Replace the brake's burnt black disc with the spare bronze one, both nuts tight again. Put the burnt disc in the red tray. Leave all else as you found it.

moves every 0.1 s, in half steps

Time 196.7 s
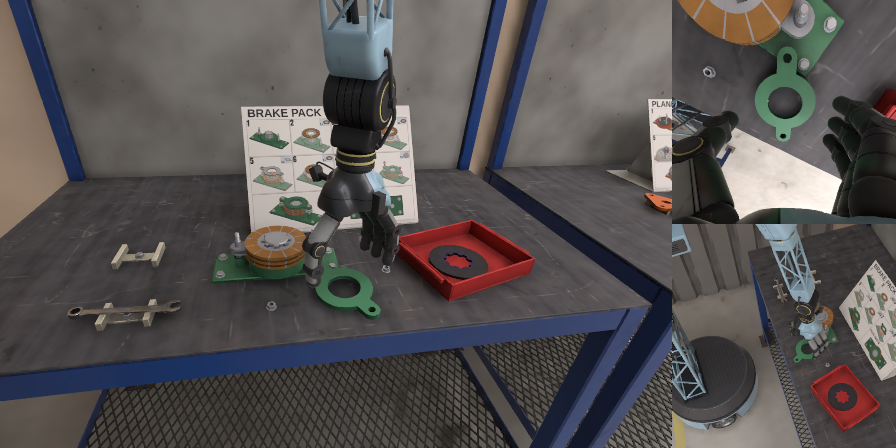C530 R511596382500600500576500565124t500425676i530572678m500573678r470572678e491417347

R498532501500500500500
hold
hold
hold
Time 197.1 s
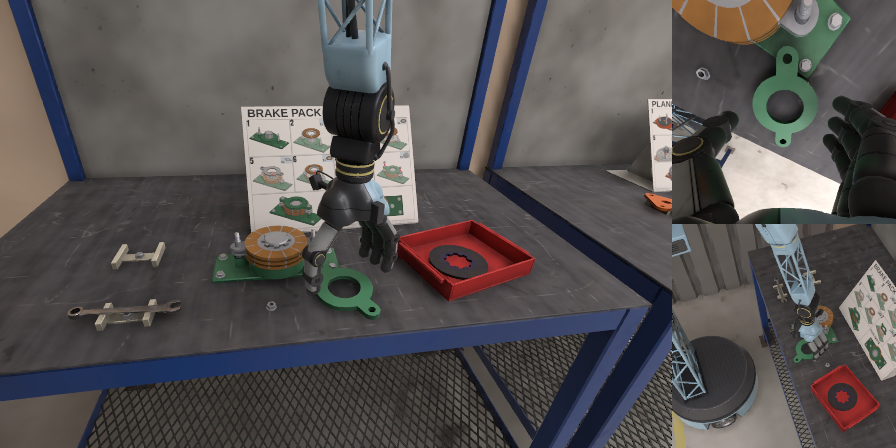C530 R510599382500600500576501565124t500425676i530572678m500573678r470572678e492421348

R500500500
hold
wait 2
R500512500503500501500
R500526500
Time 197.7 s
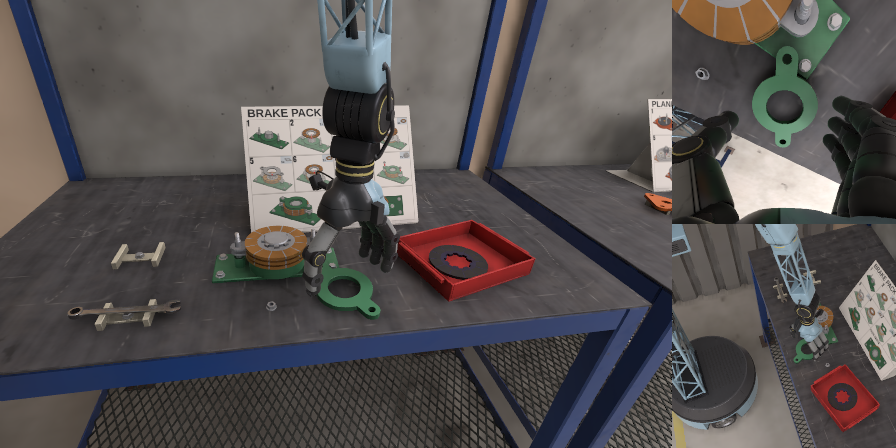C530 R510600382500600500576500565124t500425676i530572678m500573678r470572678e492422348

R502536499504498500500
R501536502504498500500
R500530500
R499524498503500501500t500502500i500498500m500498500r500499499
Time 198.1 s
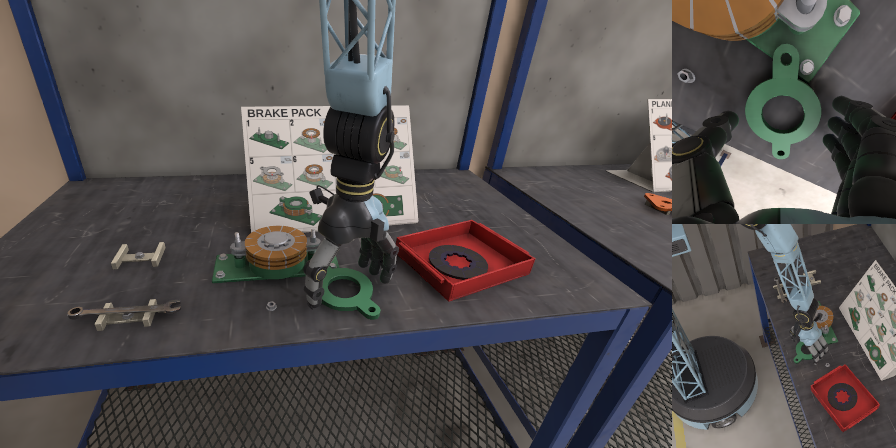C530 R511607382499600502576499565124t500425676i530572678m500573678r470572678e495428348

R500512500t500505500i500494500m500495500r500496499
Rt500509500i500491500m500492500r500493500
Rt500511500i500489500m500490500r500490500
Rt500509500i500489500m500489500r500489500
